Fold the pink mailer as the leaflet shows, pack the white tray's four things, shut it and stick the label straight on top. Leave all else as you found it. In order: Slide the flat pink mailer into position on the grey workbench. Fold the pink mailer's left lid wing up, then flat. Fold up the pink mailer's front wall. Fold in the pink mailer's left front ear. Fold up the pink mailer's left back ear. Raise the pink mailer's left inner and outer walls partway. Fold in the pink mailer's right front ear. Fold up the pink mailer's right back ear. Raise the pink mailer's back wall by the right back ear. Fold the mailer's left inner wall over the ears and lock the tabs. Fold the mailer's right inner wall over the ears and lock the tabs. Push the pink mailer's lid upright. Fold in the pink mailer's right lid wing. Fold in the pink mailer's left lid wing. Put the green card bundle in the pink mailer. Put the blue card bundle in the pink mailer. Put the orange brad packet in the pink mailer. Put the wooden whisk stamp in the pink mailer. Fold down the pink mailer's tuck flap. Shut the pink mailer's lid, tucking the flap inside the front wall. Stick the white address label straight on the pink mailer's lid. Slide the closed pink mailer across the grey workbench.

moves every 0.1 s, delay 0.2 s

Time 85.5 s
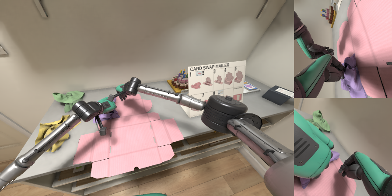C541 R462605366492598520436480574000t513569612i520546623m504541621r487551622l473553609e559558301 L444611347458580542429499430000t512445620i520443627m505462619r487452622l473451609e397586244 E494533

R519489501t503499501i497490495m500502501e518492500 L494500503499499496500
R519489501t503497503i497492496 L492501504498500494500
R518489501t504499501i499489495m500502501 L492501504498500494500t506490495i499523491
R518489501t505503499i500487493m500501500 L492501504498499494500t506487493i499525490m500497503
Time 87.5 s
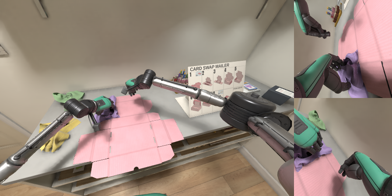C541 R477596367492598520436480574000t512569611i519545623m504541621r487551622l473553609e572554300 L439613349468586539430506429053t515488624i521419625m504420625r487420622l473417609e395584243 E494533

Rt505505497i499486493m500499499
hold
Rt504503498i498486493
Rt505500501i498490495m500501501 L500498500
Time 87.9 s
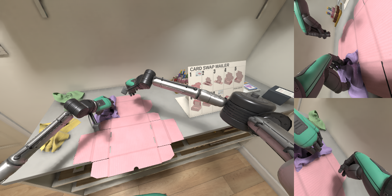C541 R477596367492598520436480574000t513570611i521545623m505541620r487551622l473553609e572554300 L439613349468586539430506429053t515487624i521419625m504420625r487420622l473417609e395584243 E494533

Rt505499501m500502501 L498491498
Rt504498502i498492496 L496483497
Rt503497502i496494497m500502501 L495479496
Rt503500500i496493496m500501500 L495479496499500499500
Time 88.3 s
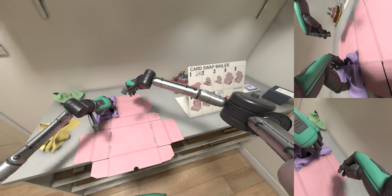C541 R477596367492598520436480574000t514569612i524543623m504542621r487551622l473553609e572554300 L439610349468586539430506429053t515487624i521419625m504420625r487420622l473417609e394583243 E494533

Rt503502499i497490495 L493480494499501497500
R500500500t505506497i499486492m501500500 L488482491498502494500
Rt506508495i499485492m500499500 L482484487496504490500
Rt506509494i499484491 L478486484495506486500
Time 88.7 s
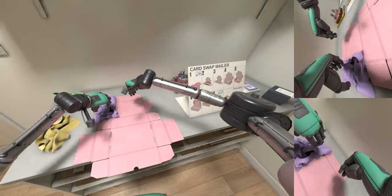C541 R477596367492598520436480574000t513569611i519545623m505541620r487551622l473553609e572554300 L436602347471588538430507429053t515487624i521419625m504419625r487420622l473417609e390579241 E494533

L476486483495506484500
Rt505502500i499490495m500501501 L476487483494506483500
Rt505501501i499491496 L478488485495505485500
Rt505500501i499491496 L482490487496505487500
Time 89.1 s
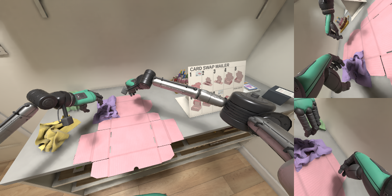C541 R477596367492598520436480574000t512570611i521543622m504542621r487551622l473553609e572554300 L428596340491594534427517434053t515487624i521419625m504419625r487420622l473417609e382571232 E494533

Rt505497502i500492496m500502501 L490495492497503492500
Rt505494504i500492496m500503501 L496498497
Rt504497502i498491496m500502501
Rt504503499i497489495m500501500
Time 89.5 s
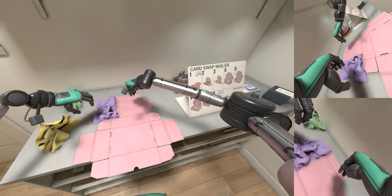C541 R477596367492598520436480574000t513569612i522544623m504542621r487551622l473553609e572555300 L423593335508595530427525437053t515487624i521419625m504419625r487420622l473417609e380569228 E494533

Rt505504498i498487493m501500500
Rt505502499i500487493m500501501 L500500500
Rt504503498
Rt505508494i498485492m500499499
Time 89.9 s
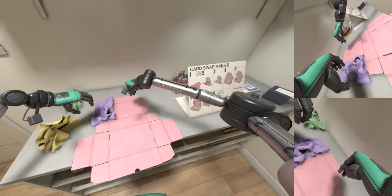C541 R477596367492598520436480574000t515569612i522545623m505541620r487551622l473553609e572554300 L423593335507595529427525437053t515487624i521419625m504419625r487420622l473417609e380568228 E494533

Rt506507496i499486493
Rt506507496
hold
Rt505505497i499486493m500500501
hold
Rt505503499i499487494m500501501
Rt505499501i499490495m500502501
Rt505498502i499490495m500503501
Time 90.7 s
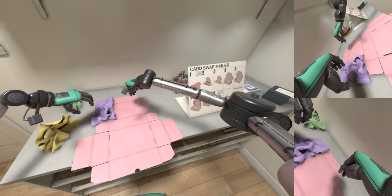C541 R477596367492598520436480574000t513569612i520546624m504541620r487551622l473553609e572554300 L423593335507595529427525437053t515487624i521419625m504419625r487420622l473417609e380569228 E494533

hold
Rt504504498i498488493m500501500
Rt505506496i497486492m500499500
Rt505508495i498485492
Rt506509495
Rt505503499i498490495m500501500
Rt505498502i499492496m500502501
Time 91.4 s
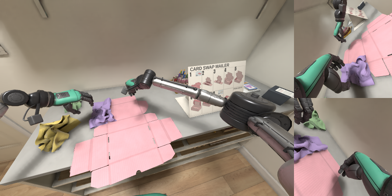C541 R477596367492598520436480574000t513569612i521544623m504541621r487551622l473553609e572554300 L423593335507595529427525437053t515487624i521419625m504419625r487420622l473417609e380569228 E494533

Rt504497502i499492496
Rt504500500i498491495m500501501
Rt504502499
Rt504504498i497491495
Rt506505497i499487494m501500500
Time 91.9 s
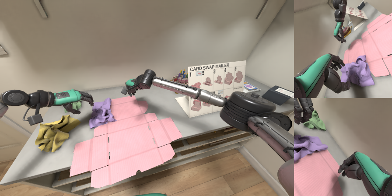C541 R477596367492598520436480574000t513569612i520544622m504541620r487551622l473553609e572554300 L423593335507595529427525437053t515487624i521419625m504419625r487420622l473417609e380569228 E494533

Rt506506497
Rt505506496i499486493
Rt504507495i497484491m500499499
hold
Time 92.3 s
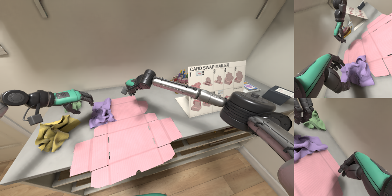C541 R477596367492598520436480574000t515569612i521544623m505541620r487551622l473553609e572554300 L423593335507595529427525437053t515487624i521419625m504419625r487420622l473417609e380569228 E494533

Rt504509493i497483491m500499499
R502500499i497485492 B500501501
R507500498500501500500 B502502504
R513500497500502500500t505509494i497484491m500499500 B504503507
R518500496500502500500 B507505511
R522500495500503499500 B509507514
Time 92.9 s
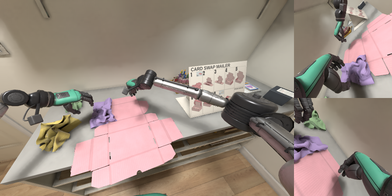C541 R479596366492598520437479575000t514569611i521544623m505541620r487551622l473553609e575555300 L423593336507595529427525437053t515487624i521419625m504419625r487420622l473417609e380569229 E494533

R525500493500503499500t505506496i498487493m500500501 B510508517
R528500491500503500500t505505497 B510509519
R531500489500504500500t505504498i498488494e528496488 B511510520
R531499489500504500500t505503499i498489494m500501500 B512510520
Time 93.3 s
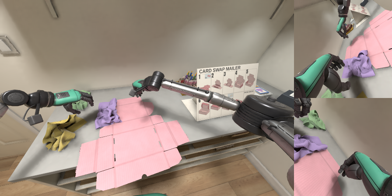C541 R490596363493598521440479577000t513569612i521544623m505541621r487551622l473553609e584555295 L423593335507595529427525437053t515487624i521419625m504419625r487420622l473417609e380569228 E494533

R530500491499504500500t504501500i499490495 B512510520
R528501491499504500500t504501500i498490495 B511510519
R525500491t505504498i498488494 B510508517
R521500491500502499500t505505497i499487493 B509507514
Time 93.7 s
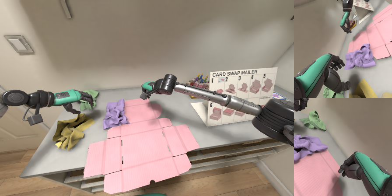C541 R502596359494598521445479581000t513569612i520545623m505541620r487551622l472553609e595554290 L423593335507595529427525437053t515487624i521419625m504419625r487420622l473417609e380569228 E494533

R518499493500502500500t505504498i498488494 B507506511
R512500495500502500500i498488494 B504504507
R505499497t505505497 B502501504
Rt505503499i498488494
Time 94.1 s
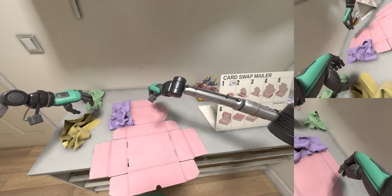C541 R510596357495598521447479582000t513569612i521545623m505541620r487551622l473553609e601553286 L423593335508595529427525437053t515487624i521419625m504419625r487420622l473417609e381569228 E494533

Ri498488494
hold
Rt505502499i498489494
Rt504501500
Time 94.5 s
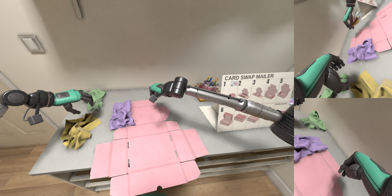C541 R510596356495598521448479583000t513569612i521545623m505541620r487551622l473553609e601553286 L422593335507595529427525437053t515487624i521419625m504419625r487420622l473417609e380569228 E494533

Rt504502499i498489494
Rt504504498i497489495
Rt504504497
Rt504502499
Rt504499501i498490495m500502501
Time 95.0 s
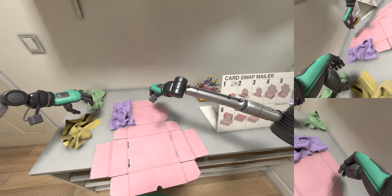C541 R510596356495598521448479583000t514569612i522546624m505541620r487551622l473553609e601553286 L423593335507595529427525437053t515487624i521419625m504419625r487420622l473417609e380569228 E494533

Rt504500500i498489494
Rt504501500
Rt505506497i498486493m500500501
Rt506509494i499484492m500499500
Rt506506496i499486492m500501500
Rt504497502i499491495m500503501
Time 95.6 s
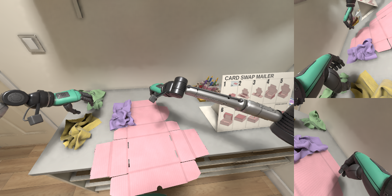C541 R510596356495598521448479583000t513569612i520545623m505541620r487551622l473553609e601553286 L423593335507595529427525437053t515487624i521419625m504419625r487420622l473417609e380569228 E494533

Rt505499501m500502501
Rt506509494i498486492m500499499
Rt506510493 L503500500499498500500t500504500i500496500m500496500r500495500l500497500
Rt506509495i498486493m500499500 L510503499497491500500t500507500i500493500m500492500r500492500l500494500
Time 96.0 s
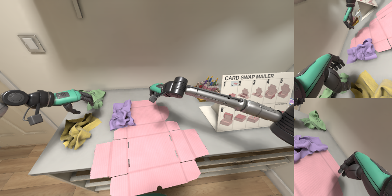C541 R510596356495598521448479583000t513569611i521543622m504541620r487551622l473553609e601553286 L423593335507595529427525437053t515487624i521419625m504419625r487420622l473417609e380569228 E494533

Rt506507495i498487493 L518505499495485499500
Rt506504498i499489494m500501501 L522506498494482499500
Rt505498502i499492496m500503501 L522506499494481499500m500499500l500498500
Rt505501501i499491496m500501501 L522506499494481499500i500499500
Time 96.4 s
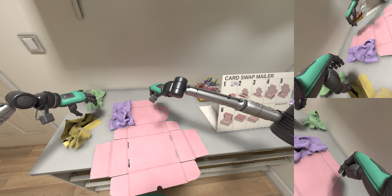C541 R510596356495598521448479583000t512569612i521543622m504541620r487551622l473553609e601553286 L429595335504597524439521423066t515494624i521413625m504412625r487412622l472411609e381569230 E494533

Rt506506497i499487494m500500501 L522506499494481498500
Rt505503499i499487494m500501501 L521506499494481498500
Rt504494504i500492496m500504502 L521506499494481499500
Rt504491505i500494497 L522506499494482499500
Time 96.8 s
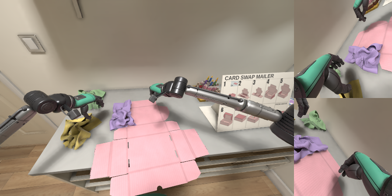C541 R510596356495598521448479583000t512569612i520546624m504541621r487551622l473553609e601553286 L437598334500599515463514408067t515494624i521412625m504412625r487412622l473411609e385575235 E494533

Rt504496503i499491496m500503502 L522506499493482499500
Rt504503498i498488494m500501500 L522508499493481499500
L520510499494482499500
Rt504501500i497489495 L517513498495486499500
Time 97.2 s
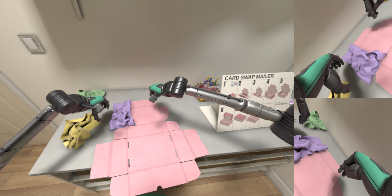C541 R510596356495598521448479583000t514569612i522545624m505541621r487551622l473553609e601553286 L446601334499600506489505401067t515494624i521412625m504412625r487412622l473411609e394582243 E494533

Rt505506497i498486493m500500501 L513516499497491499500
Rt505505498i498487493 L508518499498495500500
Rt504499501i497491495m500502501 L505518499
Rt503495504i498493497m500503502 L503518499500499500500
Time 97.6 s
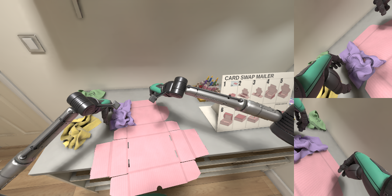C541 R510596356495598521448479583000t513569612i522545623m504541621r487551622l473553609e601553286 L452607333500600500504500400067t515494624i521412625m504412625r487412622l473411609e400587247 E494533

Rt504499502i499491496m500502501 L503518499
Rt504500501i498489495 L503518499
Rt503493504i497493496m500503501 L503518499
Rt500475511i496506502m500508504 L502519499
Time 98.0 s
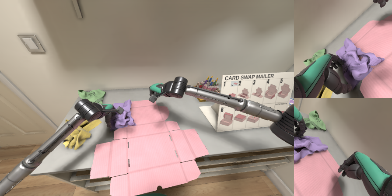C541 R510596356495598521448479583000t515569613i525544623m504542621r487551622l473553609e601553286 L453615333500600500505500400067t515494624i521412625m504412625r487412622l473411609e401589245 E494533

Rt502496503i496494497m500503501 L502517499
Rt504504497i497487493m500501500
Rt504503498i498486493 L500509499
Rt504505497i498486493m500500501
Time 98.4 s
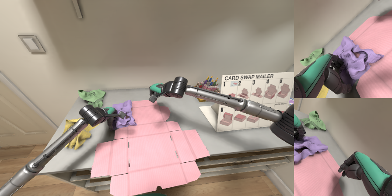C541 R510596357495598521448479583000t514568613i521546623m505541620r487551622l473553609e601553286 L454619333500600502505502400068t515494624i521411625m504412625r487412622l473411609e402590243 E494533

Rt505509494i497486492m500499500
Rt505506496i498487493m500500501 Lt501500501i501501501
Rt505502500i499490495m500502501
Rt505502499m500501500 Lt501495500i501505500m500503500r500503500l500501500
Ri499489495 Lt500496500m500505500r500505500l500503500
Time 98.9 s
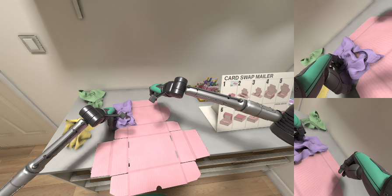C541 R510596357495598521448479583000t513569612i521544622m504541621r487551622l473553609e601553286 L454619333500600502505502400067t515494624i521412625m504412625r487412622l473411609e402590243 E494533

Rt506504498i500487494 Li500506500m500505500l500502500
Rt506506497i500486493m500501501 Lt500495500i500507501m500505500r500505500l499499499
Rt506504498i499487493 Lm500505500r500505500l499497498
Rt505502499i499488494m500502501 Lt501495500m500505500r500505500l499496498
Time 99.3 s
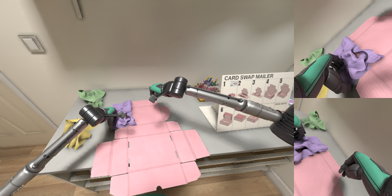C541 R510596357495598521448479583000t512569612i520546624m505541620r487551622l473553609e601553286 L454619333500600502505502400064t514493624i521413625m504416625r487417622l474418611e402590243 E494533

Lt501495500m500505500r500505500l499492498
Rt505504498i498488494m500501501 Lt501495500m500505500r500506500
Rt505506497i498486493m500500501 Lt501495500i501505500m500505500r500506500
Rt505505497i498487493 L500507498t500495500i501500500m500505500r500506500
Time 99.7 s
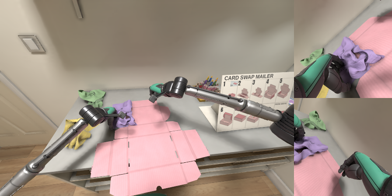C541 R510596357495598521448479583000t514569612i521545623m505541620r487551622l473553609e601553286 L454619334500600503505503400056t514489624i520414625m504422625r487423622l473414610e402590243 E494533

Rt504500501i498490495m500502501 L502503498t500495500m500505500r500506500
Rt504497502i499491496m500503501 L503500499t500495500m500505500r500506500
Rt504499501m500502501 Lt500496500m500505500r500506500
Ri496493497 Lt500496500m500506499r500506500
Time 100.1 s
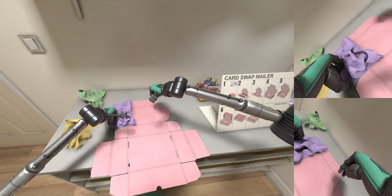C541 R510596357495598521448479583000t514568613i523544623m505542621r487551622l473553609e601553286 L455618333500600502505502400049t515484624i521413625m504428626r487431622l472410609e402590244 E494533

Rt502500500i495492496 Lt500496500m500506499r500506500
Rt500484509i496501500m500506503 Lm500506500r500506500
Rt502498502i496492496m500502501 Lt500497500m500505500r500506500
Rt503501500i497489495m500501501 Lt500497500m500505500r500506499
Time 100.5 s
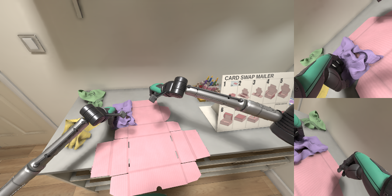C541 R510596357495598521448479583000t515568613i523546624m505542621r487551622l473553609e601553286 L455618333500600501505501400041t515479624i521413625m504434625r487439622l472410609e403590244 E494533

Ri497488494 Lt500497500m500505500r500506499
Rt502498501i496492496m500502501 Lt500496500m500505500r500506500
Rt502496503i496494497m500503501 Lm500505500
Rt503500500i498490495m500502501 Lt500496500m500506500r500505500
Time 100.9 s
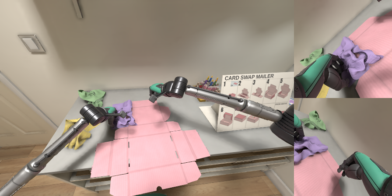C541 R510596357495598521448479583000t515568613i522546624m505541621r487551622l473553609e601553286 L455618333500600501505501400035t515476624i521413625m504440626r488446621l472410609e403590244 E494533

Rt504503499i498488494m500501501 Lt500496500m500506499r500505500
Rt504504498i499487494m500501501 Lt500496500m500506499
Ri500487494 Lt500496500m500506499
Rt505501500i499489495m500502501 Lt500496500m500506500
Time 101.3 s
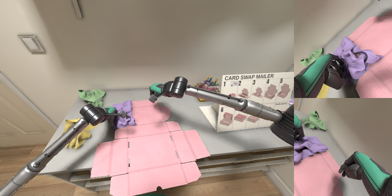C541 R510596357495598521448479583000t513568613i520545623m505541620r487551622l473553609e601553286 L455618333500600501505501400028t515472624i521413625m504446626r487452622l472410609e403590244 E494533

Rt504499501i499490495m500503501 Lt500496500i500501500m500506500
Rt504498501 Lt500495500
Rt504501499i498489494m500502501 Lt500495500
Rt506509494i500484491m500500501 Lt500494500
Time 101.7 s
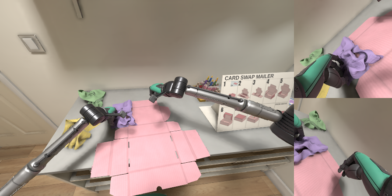C541 R510596357495598521448479583000t513568613i520546624m505541620r487551622l473553609e601553286 L455618333500600501505501400022t515469625i521413625m503451626r488453622l472410609e403590244 E494533

Rt507511493i500484491m500500501 Lt500494499
Rt506510494i500486492 Lt500493499
Rt505507496i499488494m500501500 Lt500493499
Rt505505497i499489494m500501500
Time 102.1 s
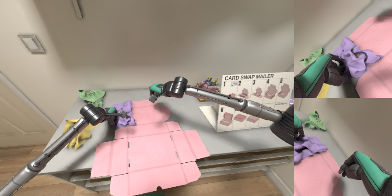C541 R510596356495598521448479583000t513568612i521543622m505541620r487551622l473553609e601553286 L455618333500600501505501400017t516465625i521413625m503452626r488453622l472410609e403590244 E494533

Lt499495500
Rt506507496i499486493m500500501 Lt499494500
Rt506509494i499486492m500499500 Lt499493499
Rt506506496i499487493m500500501 Lt499494499
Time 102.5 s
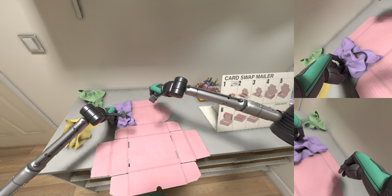C541 R510596356495598521448479583000t513569612i520544622m505541620r487551622l473553609e601553286 L455618333500600501505501400013t516461625i521413625m503452627r488454622l472410609e403590244 E494533

Rt505501500i499491495m500502501 Lt500485494i500508500m501506497r500486500
Lt502471485i500517499m502510494l500501500
Rt505503498i498490495m500501500 Lt505459474i500525497m502514491l500502501
Rt504506497i497489495 Lt502468479r500497500
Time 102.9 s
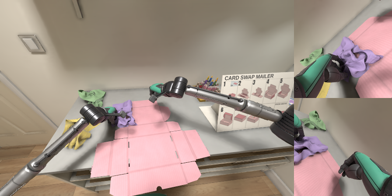C541 R510596357495598521448479583000t514568612i521544622m504541621r487551622l473553609e601553286 L455618333500600501505501400006t517454624i520416625m503451627r487447622l472410609e403590244 E494533

Rt504506496m501500500 Lt500477484l501502501
Rt504503499i497490495m500501501 Lt500487490m500502499
Rt503502499 Ll501500500
Rt503504497i497487493
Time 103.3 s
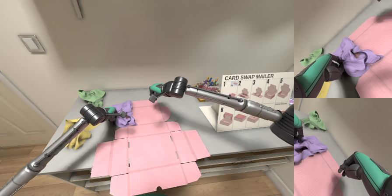C541 R510596357495598521448479583000t515569612i522546624m505541620r487551622l473553609e601553286 L455618333500600501505501400000t520433614i521421625m505465618r488440622l472412610e403590244 E494533

Rt503500500i497491495m500502501 Lt500487490
Rt504501500i498490495
Rt505505497i498488494m500501500 Lr500501500
Rt505507496i498487493m501500500
Rt505506496m500501500
Rt505508494i498485492m500499500
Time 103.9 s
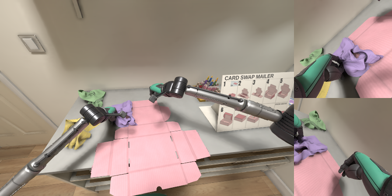C541 R510596357495598521448479583000t513568612i521545623m505541620r487551622l473553609e601553286 L455618333500600501505501400000t520433614i521421625m505464619r488441622l473412610e403590244 E494533

Rt505510493i498484492
R498502499499501500500t505508495i498486493m500501501r500501500l500501500 Lt500489492m500498501r500499500
R491509495495504501500t503488506i500503500m499514504r499511502l497512503 Lt498506502i500513499m499486505r500494500l500502500
R484517490490507502500t500460513i501529504m498536507r499528502l497527502 L499498500t496533510i500506500m499471507r500490500l500504500
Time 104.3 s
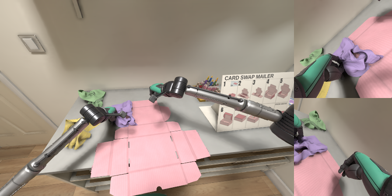C541 R510596356495598521448479583000t513569612i521545623m505541620r487551622l473553609e601553286 L455618333500600501505501400000t520433614i521421625m505464619r488441622l473412610e403590244 E494533

R478523486486509503500t496436513i503542503m498548507r500531500l500532499 L499489500t496546510i500501500m499461507r500485500l501509500
R477525485486510503500t500436514i502540503m498543508r501522499l503524497 L500479500499501500500t497543507i500497500m500469503l500504499
R481523487488508502500t496439515i502538504r501511498l502513497 L502473501500504500500i500497500m500478499r500491500
R488520491492506501500t501452507i498527500m501522503r501508498l501506498 L504476501501508500500t499510500m501486498l499499500
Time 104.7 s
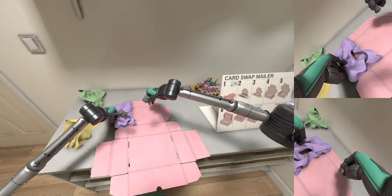C541 R503603351493600507457491590000t515569609i522553623m504545616r487580623l470584611e594558290 L455615333500600500505500400026t516469624i521422625m504433626r488428622l473420610e402589245 E494533

R494517496496503501500t502484499m501510499r500506499 L506484503501514501500t500502500i499502500m501490499
R497517498i498503499 L507493504501518501500i499503500
R499517499499500500500 L508498505501519501500m501497501
R499516499 L508500504502519500500i499504500m500500501
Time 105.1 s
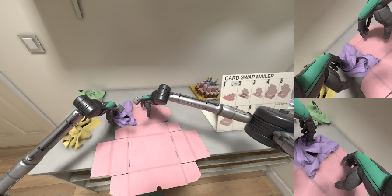C541 R498612348492600497464500593069t514505625i522591626m503588626r488591622l472593608e590562291 L457607334499600501490501401052t515485625i522420625m504417624r488422622l472419610e401587248 E494533

R500516500e499503499 L508501504502520500500m500502501
R501516500e499503499 L507502504502520500500m500503501
R501516500e499505498 L507501505502519500500m501503501
R501519499e498507498 L508502505502519500500m501503501
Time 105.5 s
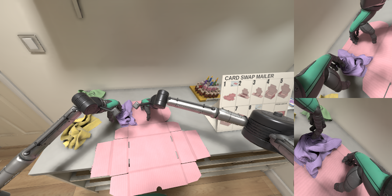C541 R498619348492600497464500593073t515502624i521590625m504590625r487591622l472593608e589563290 L460608336499600504462503407050t515484625i521423626m504417625r488422622l472419610e399584249 E494533

R501519499m501502502 L508502506502520500500m501503501
Rt501503501 L508503506501520500500m501503500
Rm501503502 L507502507501519500500
Rt501505501m501504502 L508502507501519500500i499499500
